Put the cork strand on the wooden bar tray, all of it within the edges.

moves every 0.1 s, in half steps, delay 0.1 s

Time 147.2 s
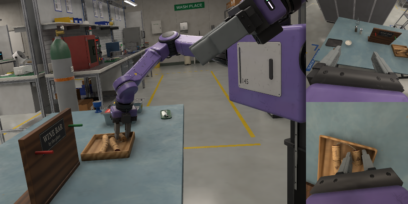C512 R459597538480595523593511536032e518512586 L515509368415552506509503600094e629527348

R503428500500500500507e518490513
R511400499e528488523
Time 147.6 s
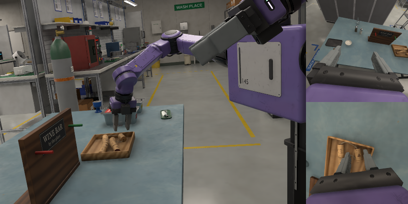C512 R460584538480595523593511536062e522510589 L514509368415552506509503600094e629527348

R564380498501500499508
R575398498
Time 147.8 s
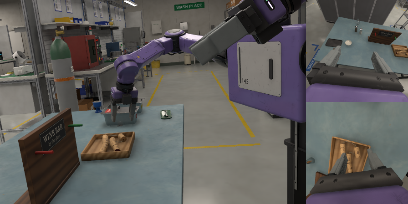C512 R464574538479595523592511536070e525509592 L515509368415552506509503600094e629527348

R576418499
R565442500
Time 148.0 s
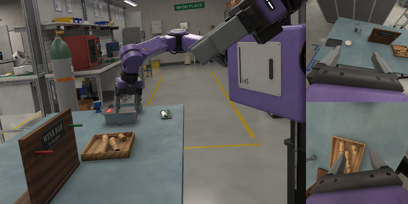C512 R470567538479595523592511536070e529510594 L515509368415552506509503600094e629527348

R550462499
R531480498
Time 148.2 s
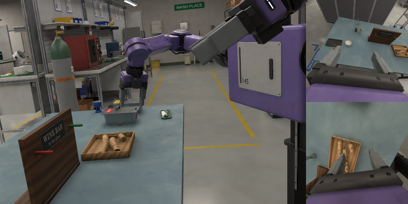C512 R474563538479595523592511536070e531510596 L515509368415552506509503600094e629527348

hold
hold
